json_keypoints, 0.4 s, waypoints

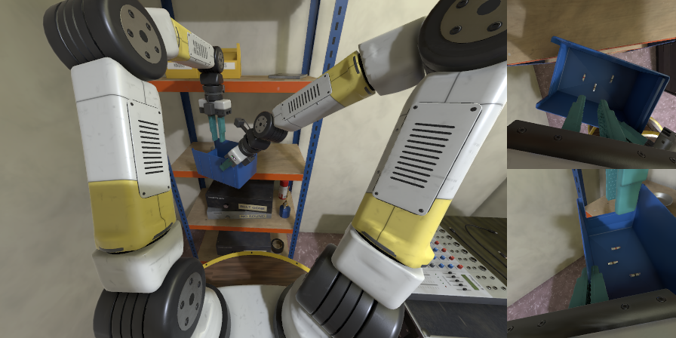R 511 101 147, 39 60 -70, 86 -51 4, 3. L 597 129 228, 0 0 -100, -43 -90 0, 24. Camera -46 -1 476, 85 -1 -52, -1 -100 0
{"right": {"points": [463.9, 29.5, 230.4, 501.1, 107.2, 146.1, 520.6, 95.5, 147.0]}, "left": {"points": [597.3, 129.1, 347.8, 587.2, 109.1, 227.9, 606.3, 149.0, 227.8]}}

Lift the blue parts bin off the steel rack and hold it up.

{"right": {"points": [459.3, 30.4, 230.1, 496.0, 108.8, 146.4, 513.7, 98.8, 147.2]}, "left": {"points": [614.5, 125.8, 335.9, 603.0, 106.6, 215.9, 624.8, 145.2, 215.8]}}
